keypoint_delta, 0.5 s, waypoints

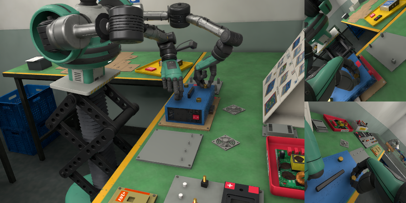R 63 402 937, 1 100 -1, 8 -1 -100, 9, tips 15 33 123, 23 58 125, 6 58 124, -10 42 56, -22 42 51. L 190 404 1037, 1 100 1, 87 -1 -49, 8, tips 14 -35 124, 24 -57 125, 5 -59 125, -10 -42 56, -22 -42 51. Base. Camera 492, -3 41 91, 100 8 0

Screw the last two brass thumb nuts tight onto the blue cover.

R499499499497500505505500495t500497500i500503499m500503500r500499501l500500500 L499499500505499500493500500t500503500i500497500m500498500r500501501l500500500 B500500500
